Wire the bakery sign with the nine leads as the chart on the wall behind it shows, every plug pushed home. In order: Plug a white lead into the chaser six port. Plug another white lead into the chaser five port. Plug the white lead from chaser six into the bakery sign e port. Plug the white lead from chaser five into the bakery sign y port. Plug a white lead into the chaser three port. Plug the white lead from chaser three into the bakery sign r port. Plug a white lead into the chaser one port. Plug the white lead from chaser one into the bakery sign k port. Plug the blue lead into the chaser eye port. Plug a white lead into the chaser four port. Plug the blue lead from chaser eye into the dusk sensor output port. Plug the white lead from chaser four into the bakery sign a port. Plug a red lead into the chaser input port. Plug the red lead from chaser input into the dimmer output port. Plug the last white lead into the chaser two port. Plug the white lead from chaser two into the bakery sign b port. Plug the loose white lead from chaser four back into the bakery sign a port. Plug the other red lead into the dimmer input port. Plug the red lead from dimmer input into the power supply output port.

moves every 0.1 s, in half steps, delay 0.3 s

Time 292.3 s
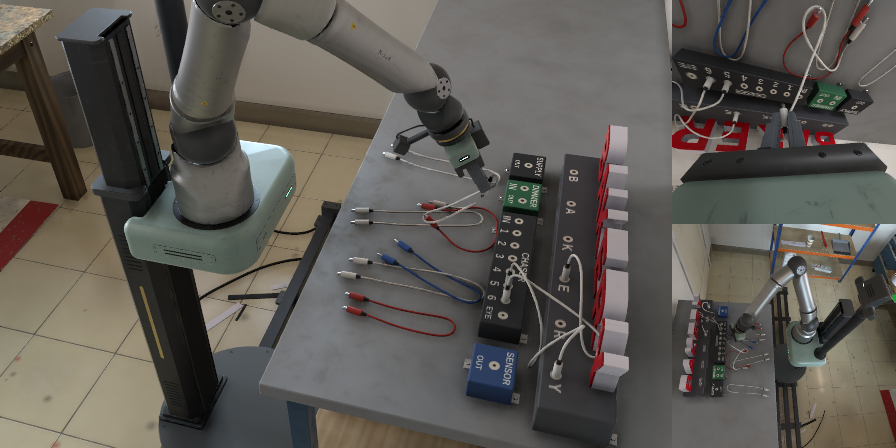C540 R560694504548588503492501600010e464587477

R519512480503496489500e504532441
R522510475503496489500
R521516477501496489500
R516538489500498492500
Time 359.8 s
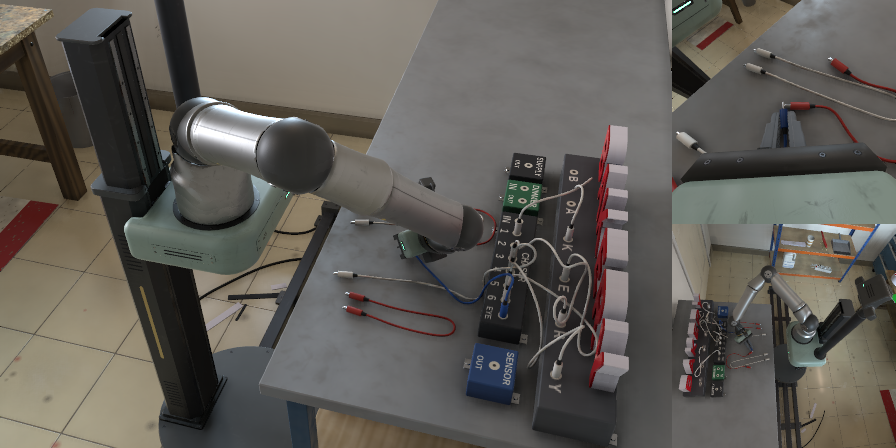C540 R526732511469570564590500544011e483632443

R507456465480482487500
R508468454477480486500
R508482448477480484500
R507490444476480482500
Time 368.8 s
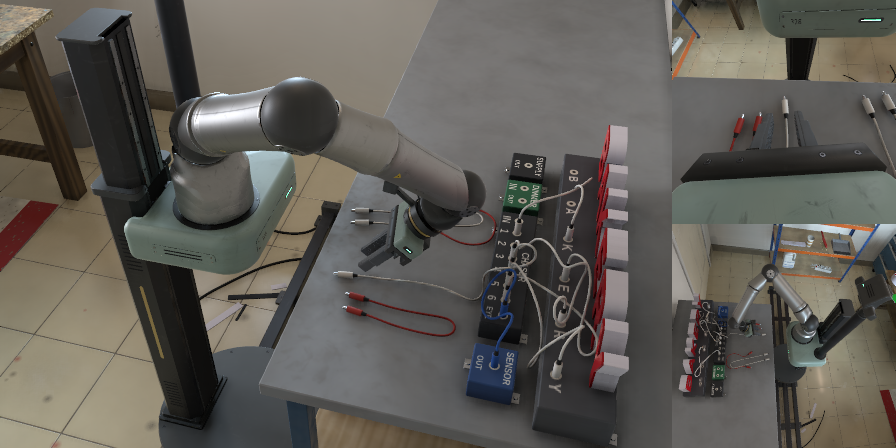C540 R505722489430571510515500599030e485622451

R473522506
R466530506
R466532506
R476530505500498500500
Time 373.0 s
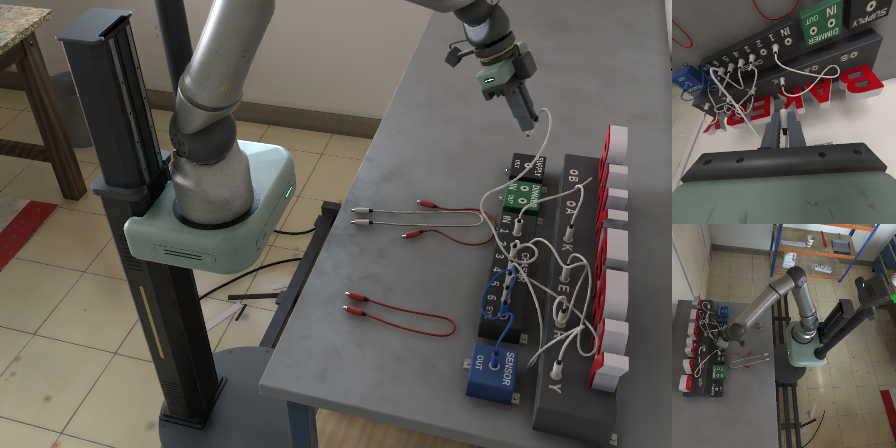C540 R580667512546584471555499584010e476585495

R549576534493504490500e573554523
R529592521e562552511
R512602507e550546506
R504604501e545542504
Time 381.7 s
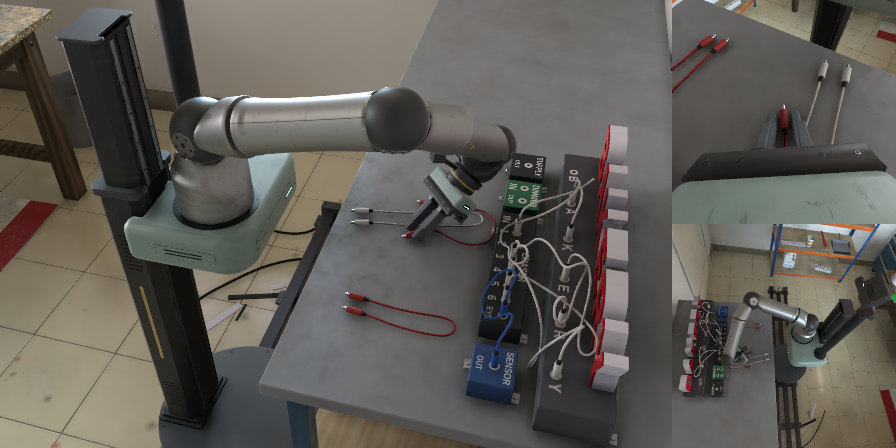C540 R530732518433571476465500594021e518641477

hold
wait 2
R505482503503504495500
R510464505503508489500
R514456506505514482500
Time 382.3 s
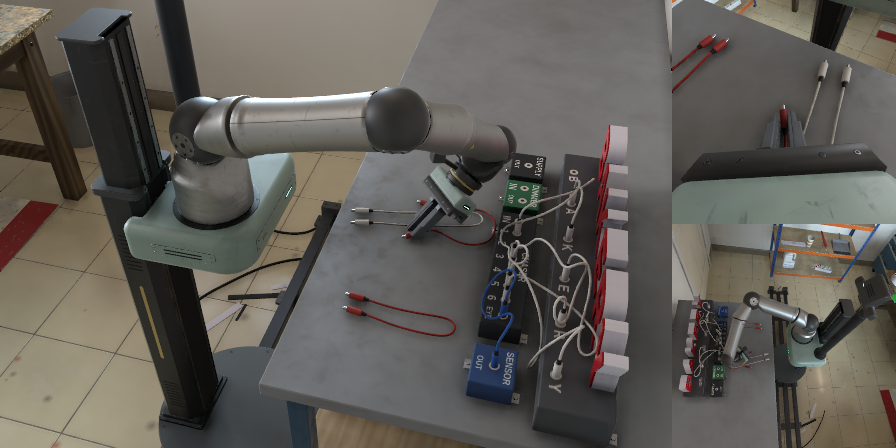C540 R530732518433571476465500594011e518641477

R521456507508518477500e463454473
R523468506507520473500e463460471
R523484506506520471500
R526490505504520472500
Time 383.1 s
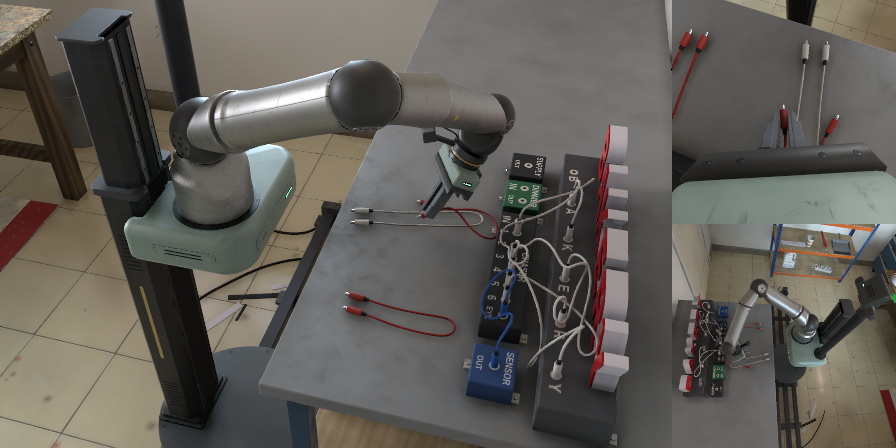C540 R538721520456590494488500599011e507626469

R525490501500520471500e471470494
R527488501500520471500
R527488501498520471500
R527488500496520472500
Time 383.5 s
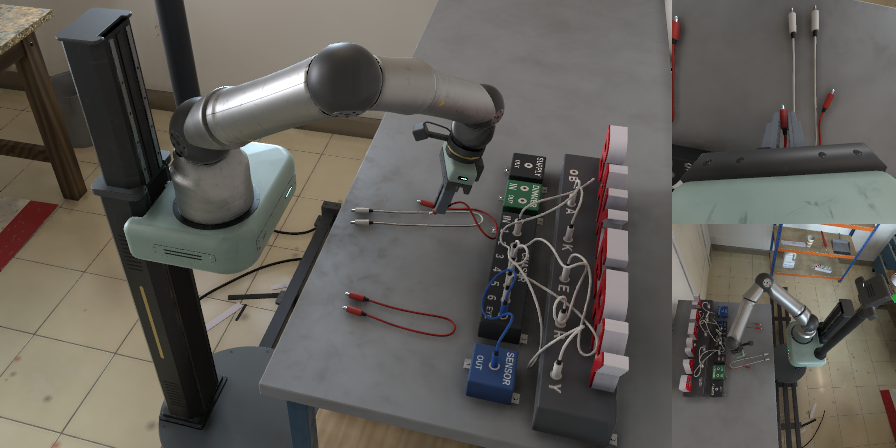C540 R543719521477597500503500600011e500618467

R527488501494520473500
R527488499494520471500
R524488497492520471500e481460535
R524488497492520473500
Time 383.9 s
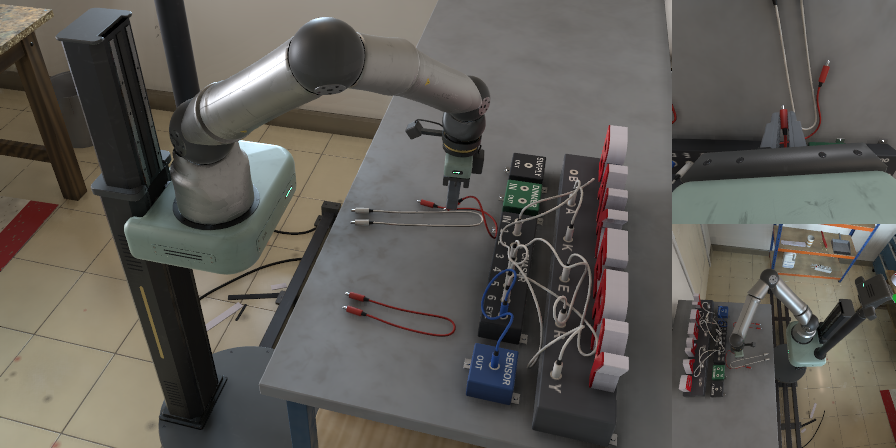C540 R549716521498600500519500598011e494610469

R527486499490520474500
R526486497488520472500
R526486497488520472500
R526486497488520474500
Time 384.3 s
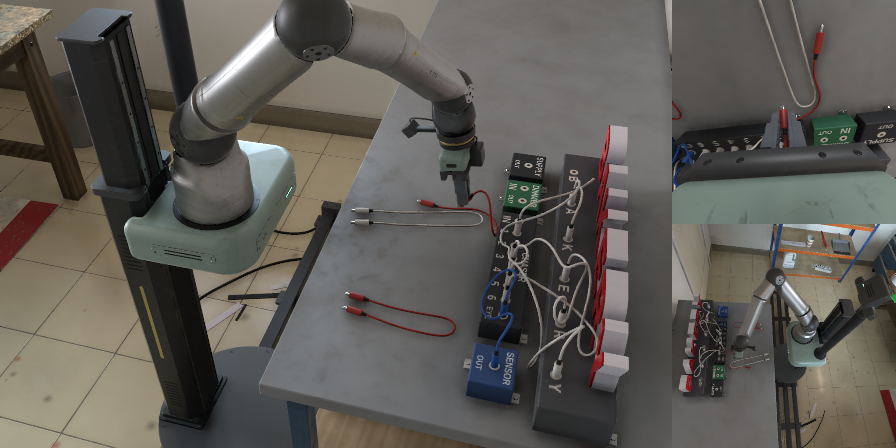C540 R555714520519598493534500594011e490601477

R528486496486520475500
R534490494485522475500e517498539
R540494493485522475500e530512531
R550498492483520476500
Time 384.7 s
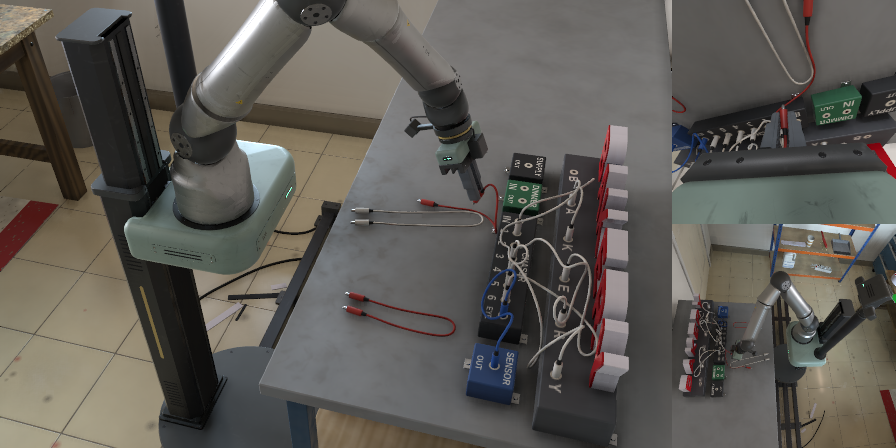C540 R561711519536591480548500588011e489595489

R556502492483520476500
R556510492483518478500
R552518491484516482500
R536526494490510488500
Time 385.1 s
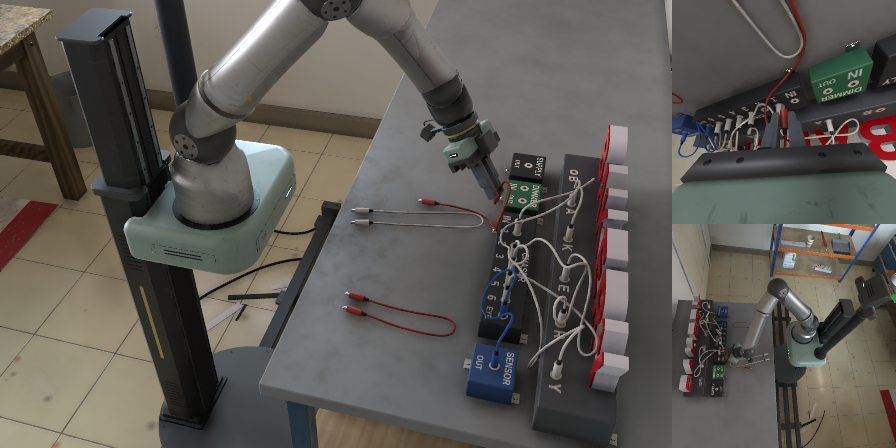C540 R571710518547580463561500579011e495597497

R518530497
R506522498
R502512499
R500504500
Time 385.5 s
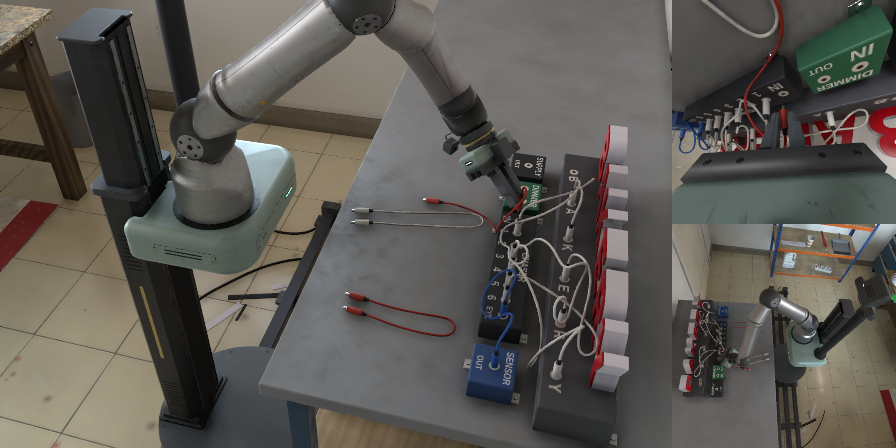C540 R580714517551571452569500573011e506605502

hold
hold
hold
R500506500495500497500
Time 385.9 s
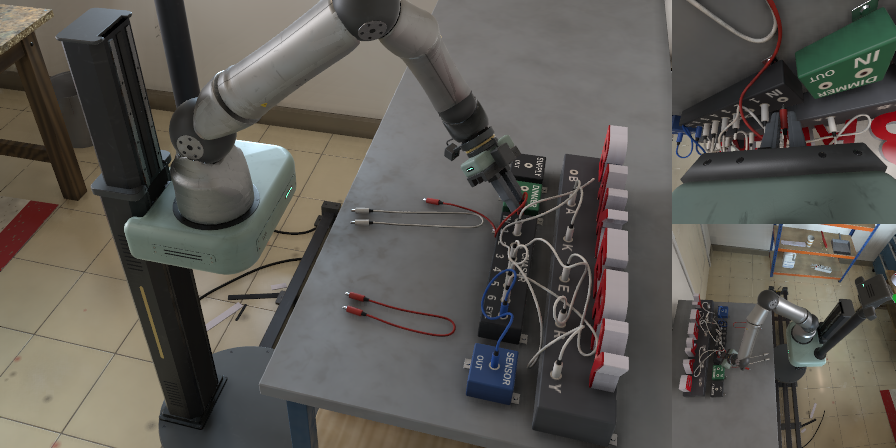C540 R581717516552571452569500573011e508607502

R500510500493500496500
R499514502495500497500
R498514501
R500518500
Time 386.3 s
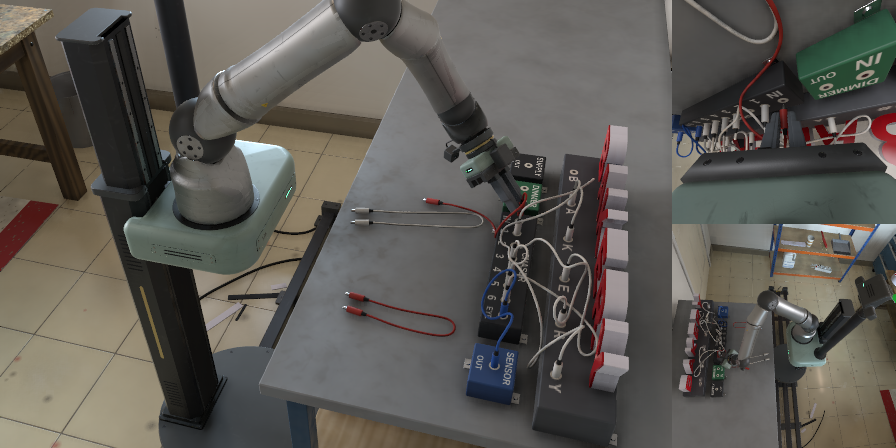C540 R581718516553569450569500573011e508608503

R500520500
R500520500
R499520498
hold
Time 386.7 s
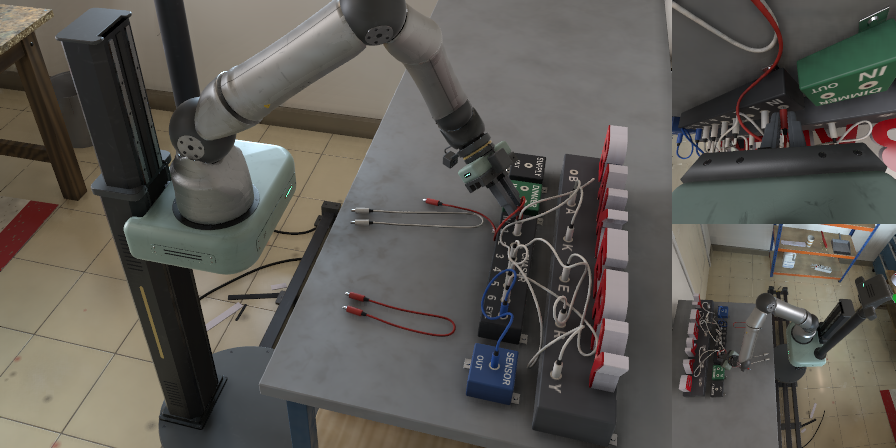C540 R580720517554567449569501573011e511610504

hold
R500506500
R500500500
R500498500
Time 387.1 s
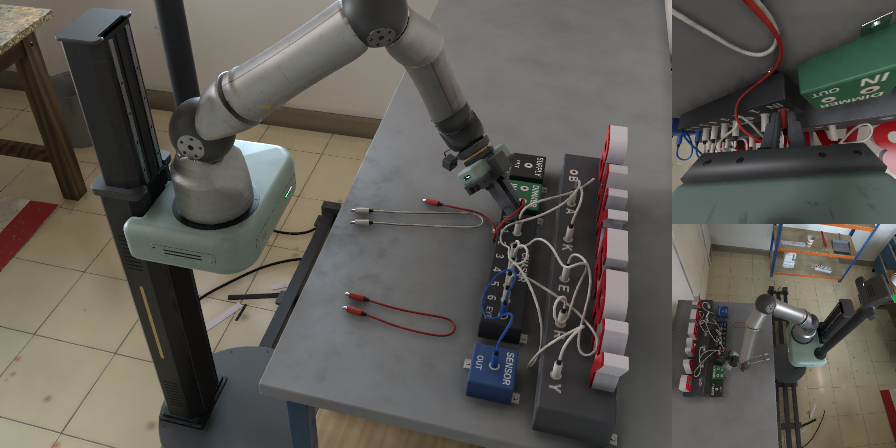C540 R581721517554567449569501573011e511611505

hold
hold
R498498501500500500515
R498498501499500498512
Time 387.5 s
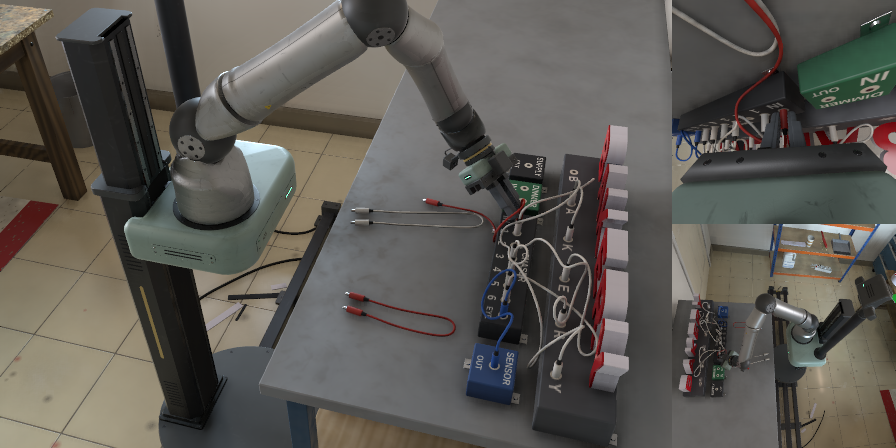C540 R581721517553568449569501573011e511611504

hold
R500500500
R497492503
R488476510501500502500
R477458521504500505500e472466498
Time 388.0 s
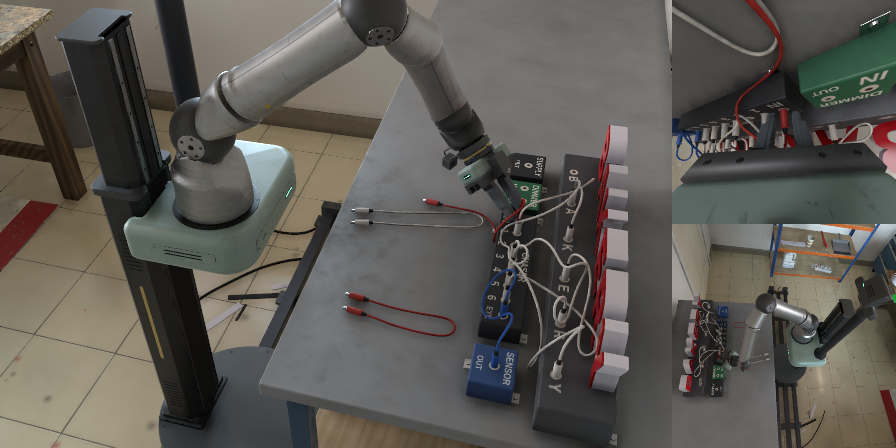C540 R580721517554567449569500573023e511611504

R462444536509498510500e457452494
R458450541515498516507
R461466536521498523500
R470484525524496526500
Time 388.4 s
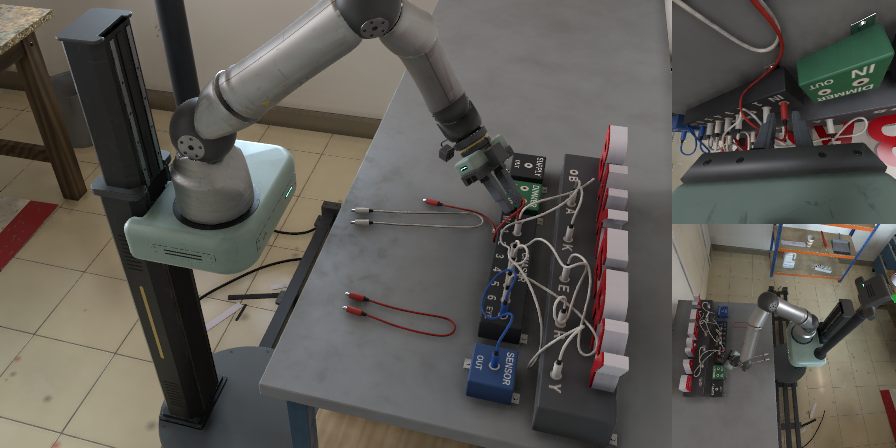C540 R578716519552569450569501573023e508607505

R478496517524496526500
R485506513524496526500
R486508510524496526500
R484506509522496527500
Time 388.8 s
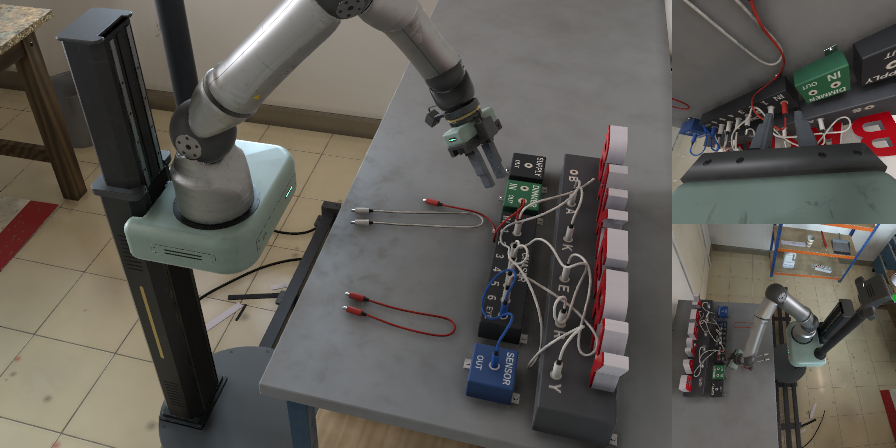C540 R569708527542582462567501575030e498598501

R484506509522496527500
R486506508523496529500e511534445
R484504509523496529500e513540444
R484504509522496527500
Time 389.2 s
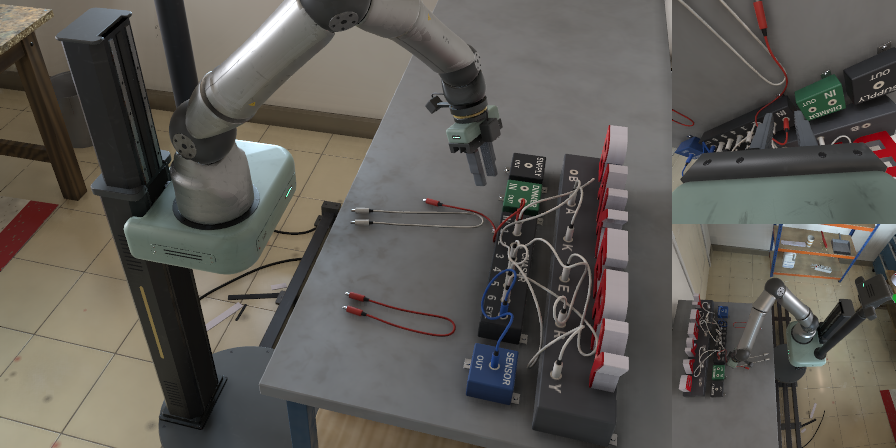C540 R565709529525594478564501577030e497600493

R484504511522496527500
R484502511522496527500
R484502509523496529500
R482502509521496529500
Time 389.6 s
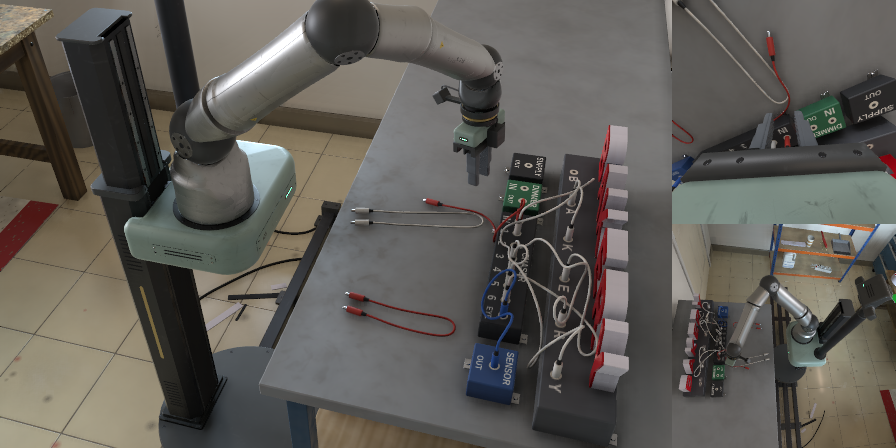C540 R562710531505600496562501579030e500607482

R484504509521496529500e522554469
R484508509520496527500e523556472
R481514507520496527500e523558479
R480520510518496528500
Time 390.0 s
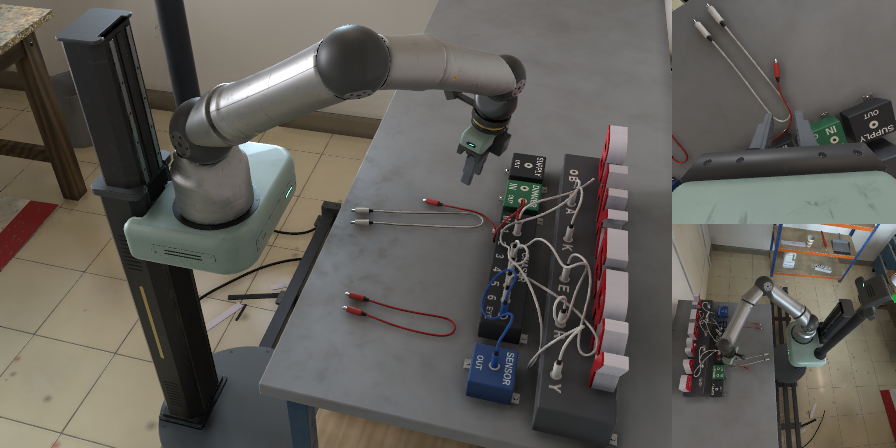C540 R558710533483598512559500581030e504617474

R482528509519496530500
R482534509519496530500
R481538507518498528500
R483532507517498522500
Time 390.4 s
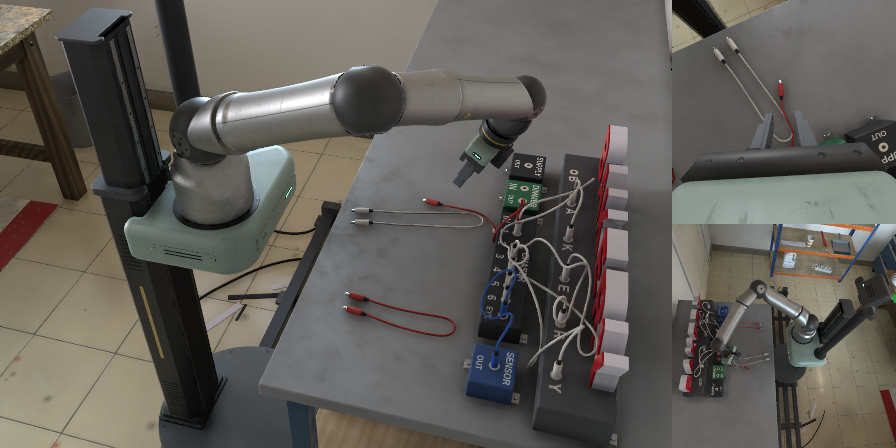C540 R555712535465590524557500582030e508629469

R489524505511498516500
R492516502505498511500
R496508501504498505500
R500502500502500501500
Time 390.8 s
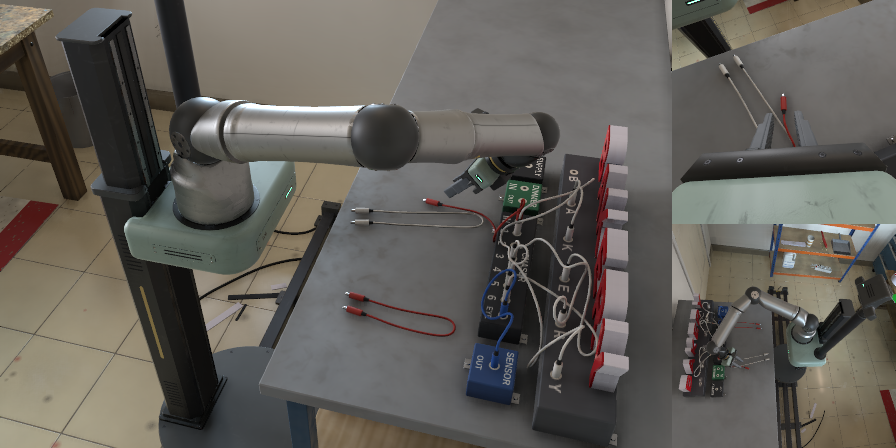C540 R550720537445575536555500584030e514643468

R500500500
Re499504496
hold
hold
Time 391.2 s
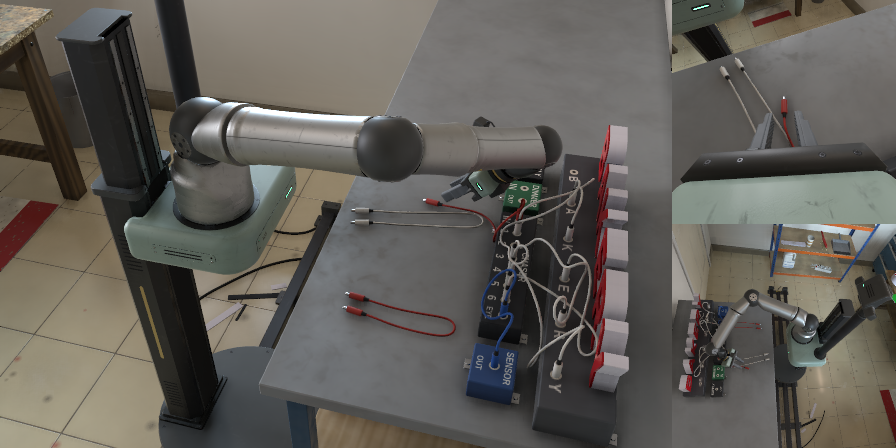C540 R549722538441571538554500584030e515647468

R491508507496502495491
R481516514493504490500
R472524518489504484500
R472530518489504482500
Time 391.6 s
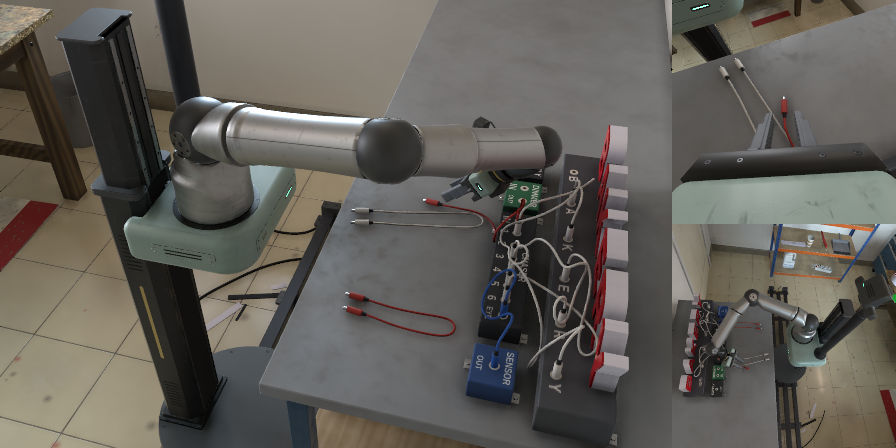C540 R549722537441571538554500584030e515647467

R479530514490504488500e493486496
R488528508494504493500
R495520504
R496510501
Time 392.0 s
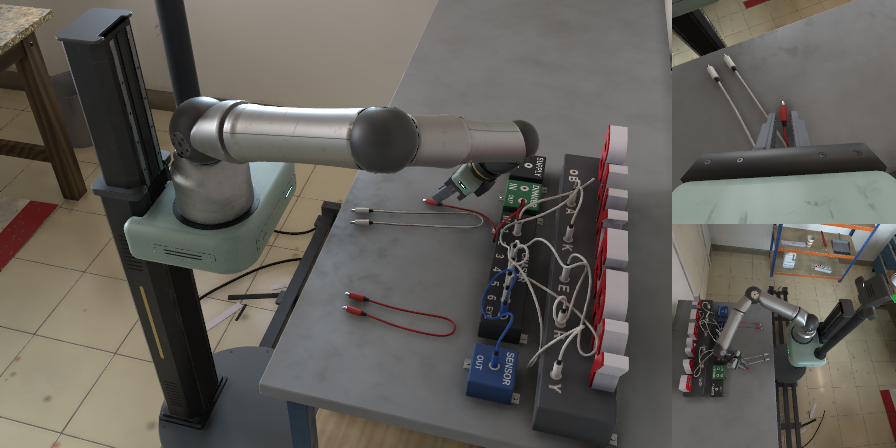C540 R544728541450579535556500583021e513642467

R500504500
hold
R500500500500500500479
hold
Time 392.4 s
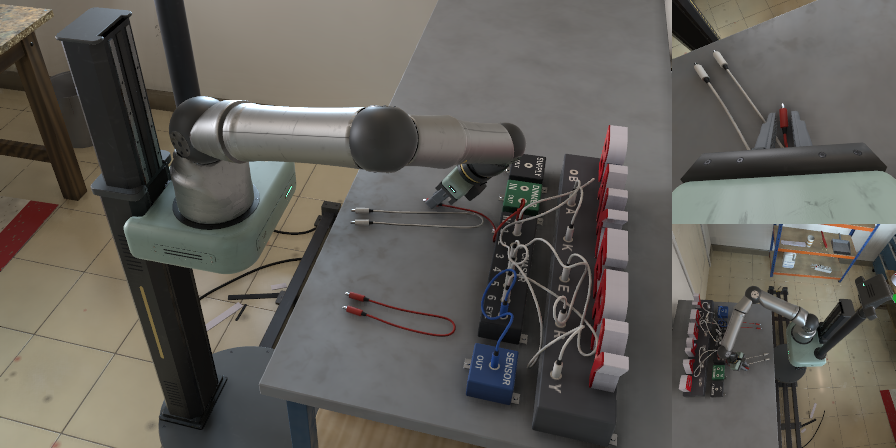C540 R542732542453582533558500582021e513642467

hold
hold
hold
hold
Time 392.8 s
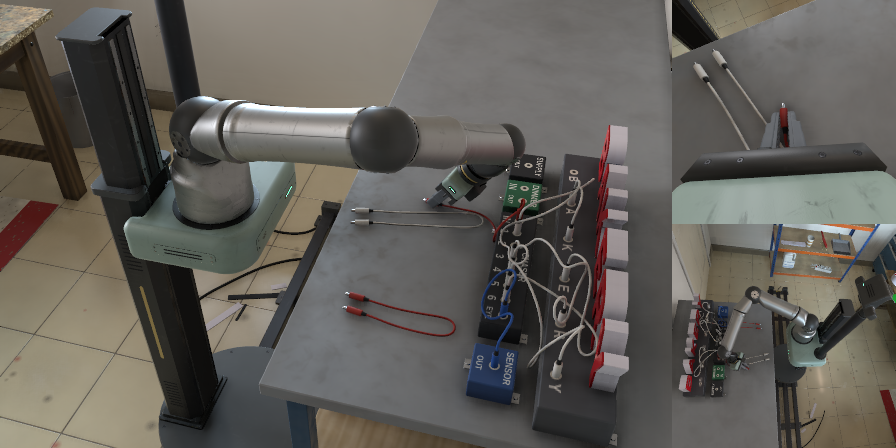C540 R542732542453582533558500582010e513642467

R504482499499500496500
R507462496496500493500
R513444494490502486500
R520438496484502480500e475430515
R523452500483502476500
R526474503480502474500
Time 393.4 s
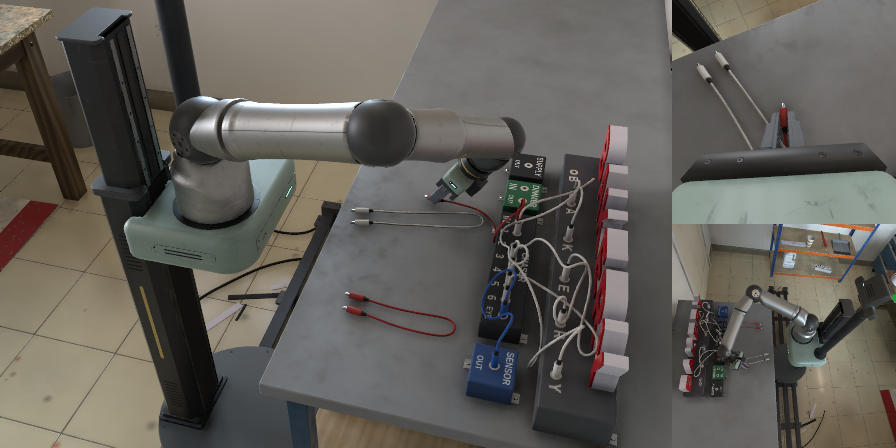C540 R543728542455583532558500582010e511638467

R526484505480504473500
R527486507479504471500
R526486505477504471500
R526486505478504473500
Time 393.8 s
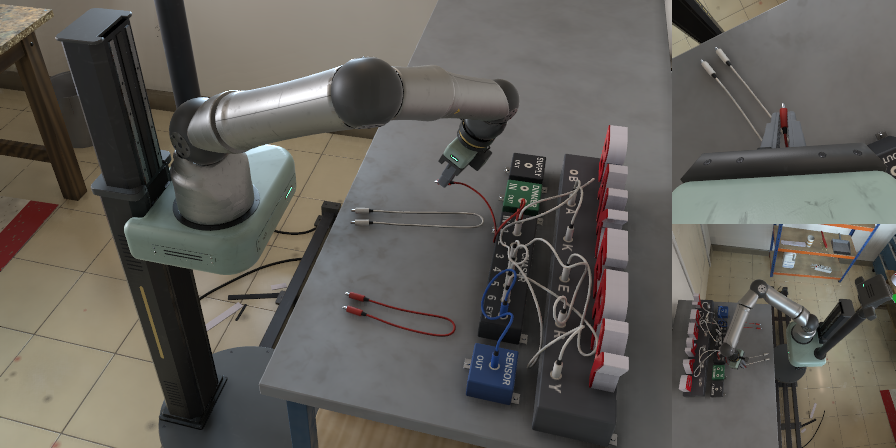C540 R548718541471593521559500581010e507624472

R526484505478502473500e489456547
R526484503478502473500
R526484505478504473500
R524482505478504473500
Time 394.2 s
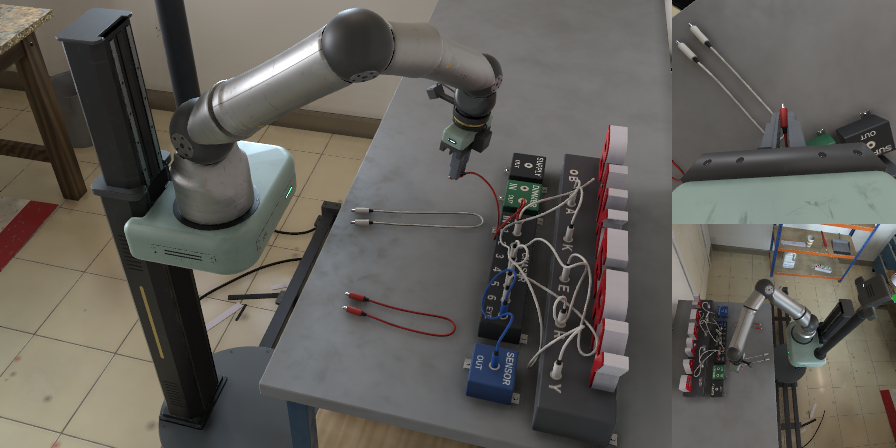C540 R554715543492600506562500579010e504611483

R526482503478504473500
R526482503478502473500
R526482505478502473500
R528482502478504473500e498488551
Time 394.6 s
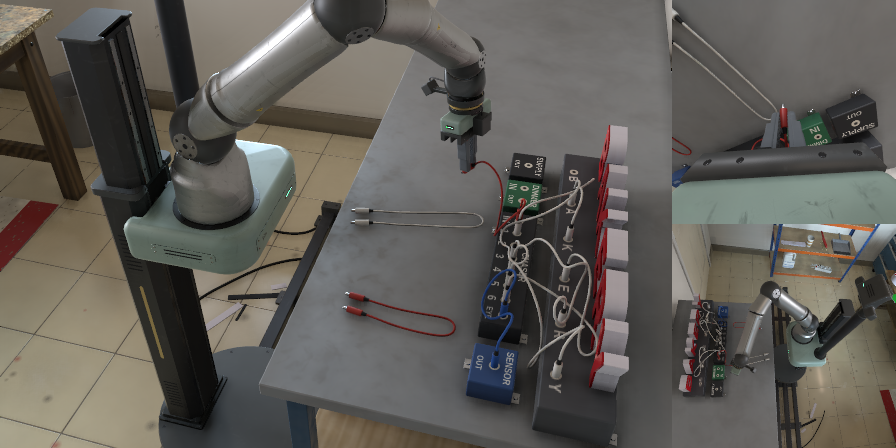C540 R560711544512599489564501577010e502603495

R534486494476504474500e504498544
R541492484476504474500e512506540
R554502470476504474500e520516534
R564512456476502474500e528526525
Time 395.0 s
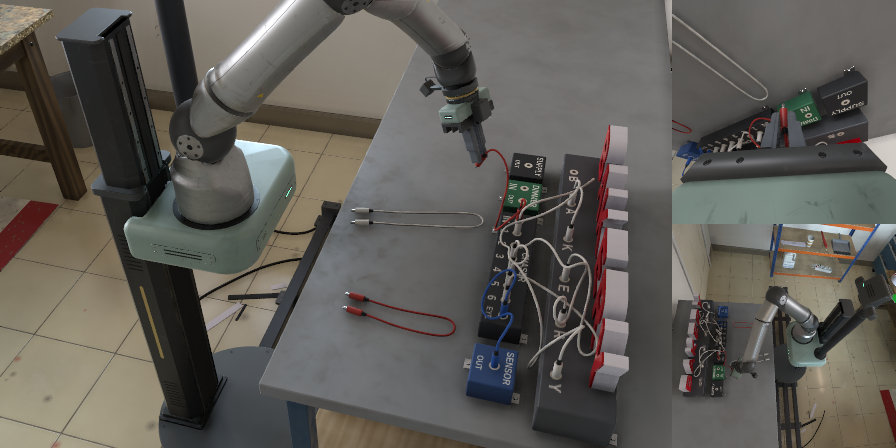C540 R566707544531591472566500575010e500599507

R561524453481502478500e534534517
R550532458485502484500e534538511
R533536472491500490500
R517534487497500497500
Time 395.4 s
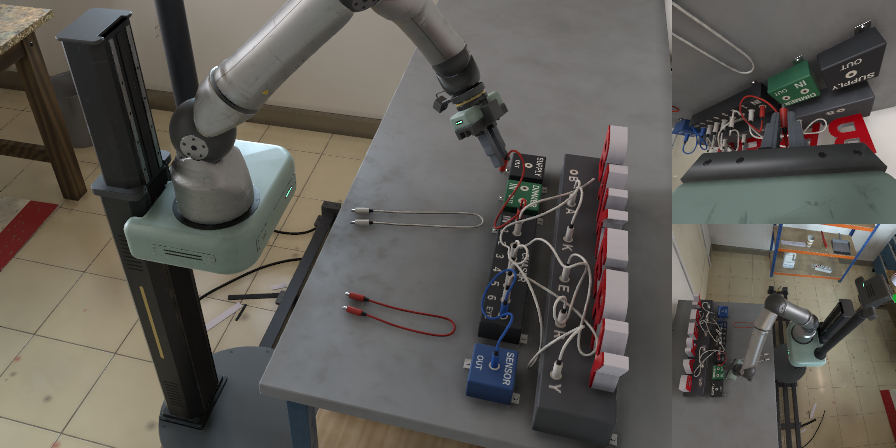C540 R575707540545579458568501573010e504602514

R505522494
R499514498
hold
hold
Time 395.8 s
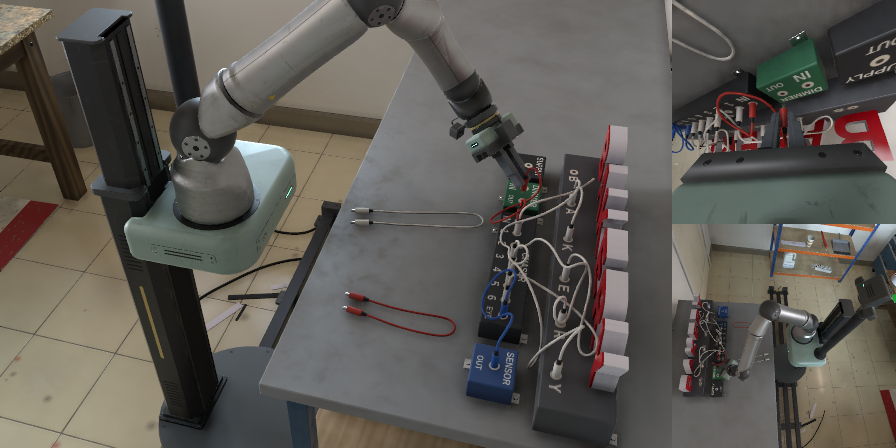C540 R585715532552569450569500573010e511609516

R500500500
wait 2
R501506502498500499500
R501510502497500497500
R500514500
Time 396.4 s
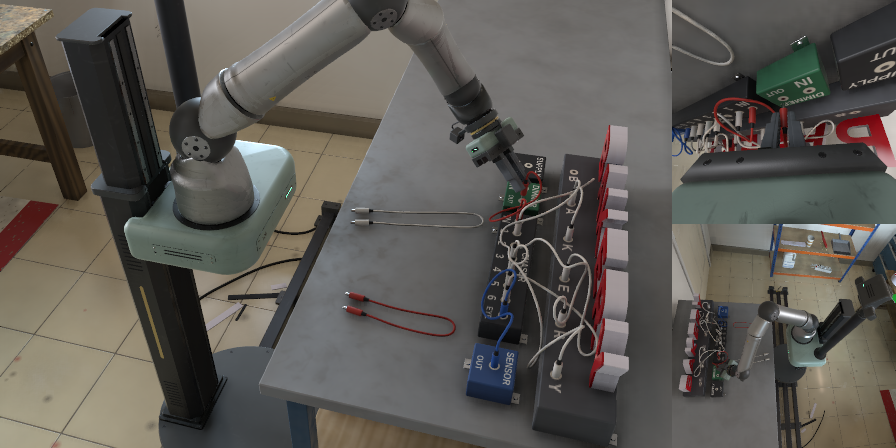C540 R585716532552569450569500573010e511610516

R499514498
R500516500
R500520500
R500520500500500500500
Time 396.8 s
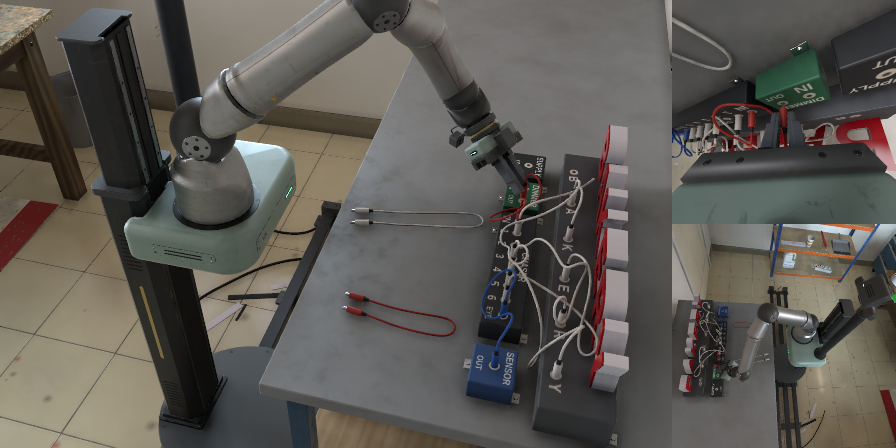C540 R585719532553568449569500573010e513612517

R500520500
R500516500
R500514500
R500506500
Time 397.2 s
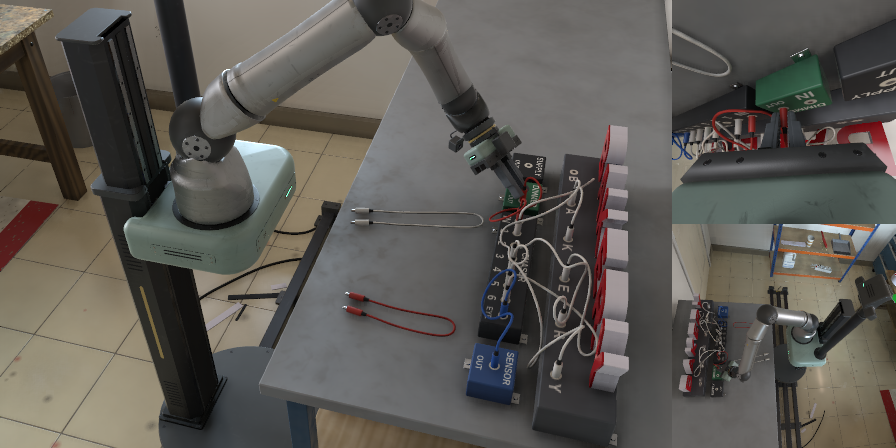C540 R585721532554567449569500573010e514613518

R500500500
R500498500
hold
hold
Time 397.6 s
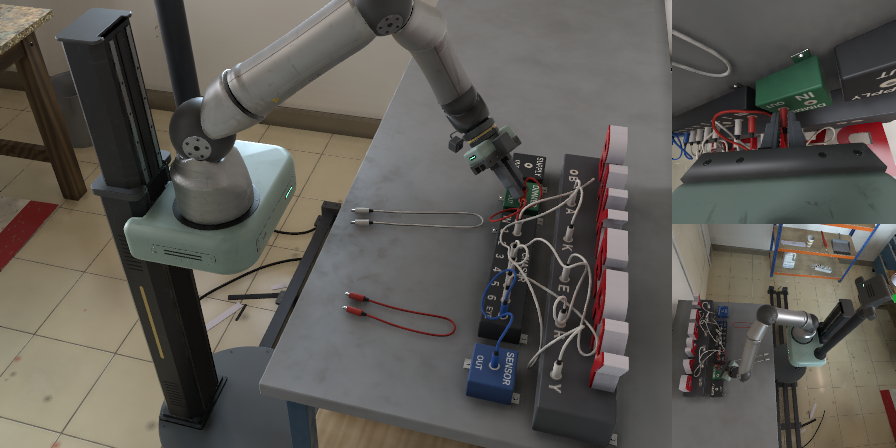C540 R585721532554567449569500573010e514613518

R500498500500500500514
R500498500500500500513
hold
hold
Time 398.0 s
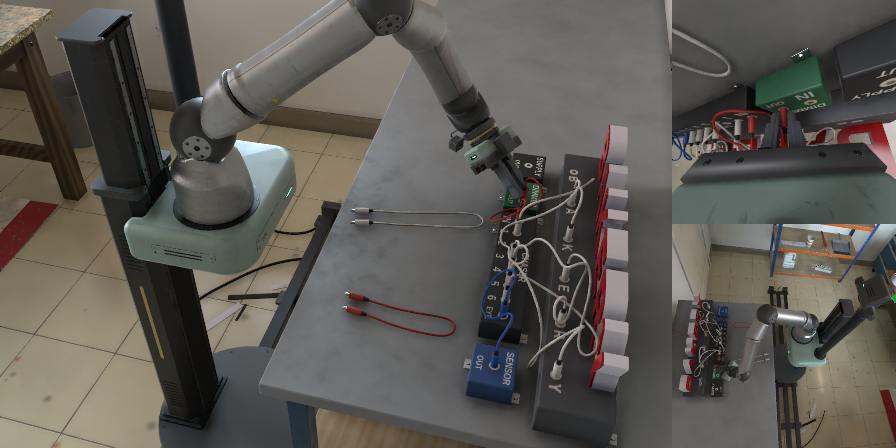C540 R585721532553568449569500573013e514613518

R495490504
R489474512
R478458523504498505500
R462448536510494512500
R453450539515490516507e456450477
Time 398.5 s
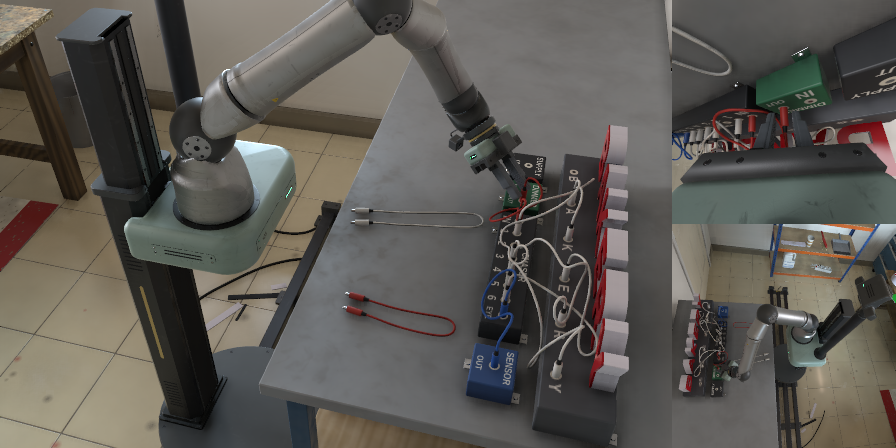C540 R585720532553568449569500573023e513612518

R451466531519488522500
R454484515520486526500
R457498502520486526500
R457506494520486527500
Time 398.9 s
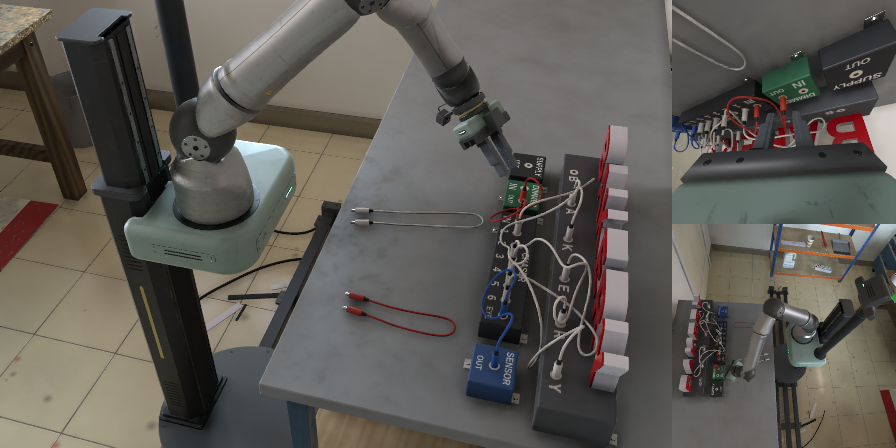C540 R577709539550574456565500576030e505603516

R458508491518486528500
R459506493518486528500
R459506493518486528500
R458506491517486529500e495512439
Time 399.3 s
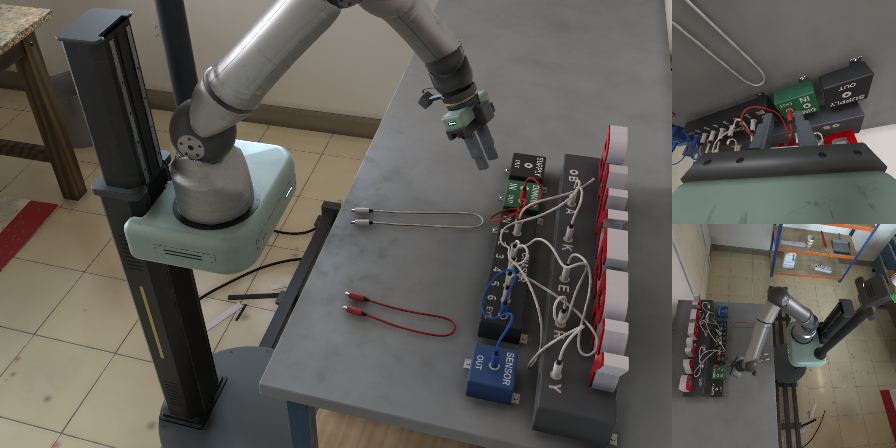C540 R569708541540587471558501581030e498597507

R458506491515486529500e499520438
R458506491515486529500e500524442
R456504492515486529500e503526445
R455504490513486532500
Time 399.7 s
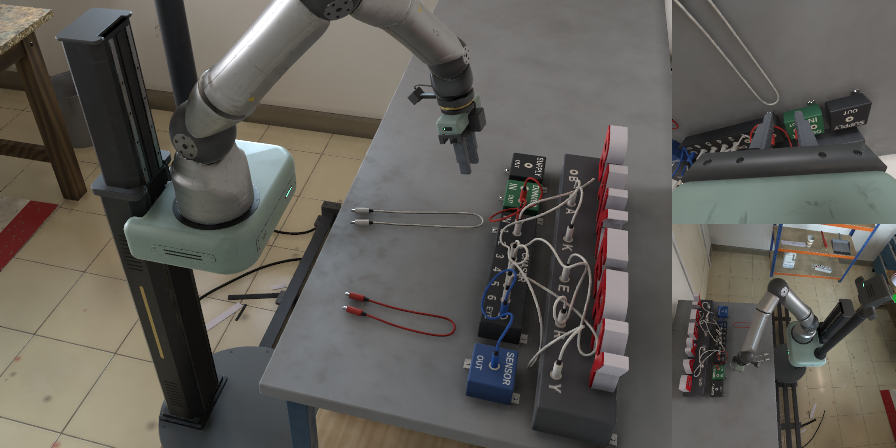C540 R558709539521597488547500588030e495597495

R455504490511486532500
R456502492511486530500
R455502490511486530500
R455502488511486532500
